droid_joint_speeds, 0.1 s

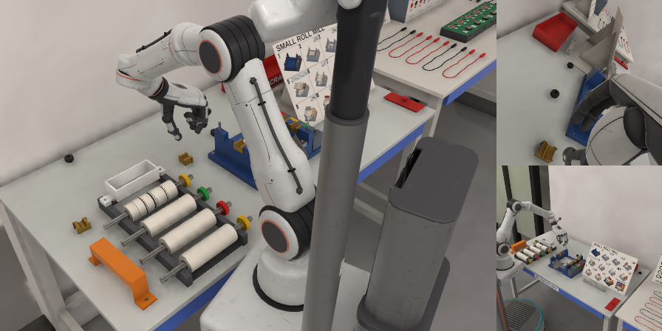R joints 17 25 98 -66 79 91, 557 -302 921, -3 -4 -100, -32 -95 5, 40, tips 21 36 176, 33 97 178, 9 97 178, -14 57 93, -30 55 85. Torso joints 470. Base. Camera -212 651 1762, 39 -67 -63, -86 -50 0

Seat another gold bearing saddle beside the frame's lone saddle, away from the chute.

[-0.01, 0.27, -0.02, 0.08, -0.23, 0.28, 0.71, 0.000, 0.000, 0.000, 0.000, 0.000, 0.000, 0.000, 0.000, 0.000, 0.000, 0.000, 0.000, 0.000, 0.000, 0.000, 0.000, 0.000, 0.000, 0.00]
